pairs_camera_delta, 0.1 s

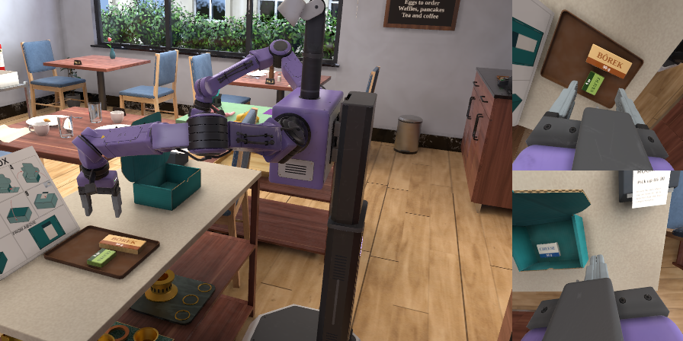R -244 -132 1809, -25 91 33, 26 -27 93, 0. L -427 113 1257, -3 85 52, 100 4 -1, 72. Base. Camera 722, 3 -93 -36

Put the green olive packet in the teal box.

R: position x=+0 y=+0 z=+0 grip=+5 | L: position x=-15 y=+20 z=-44 rotation rx=-1.0 ry=+13.6 rz=+5.5 | base forward=+0 left=+0 turn_left=+0.0
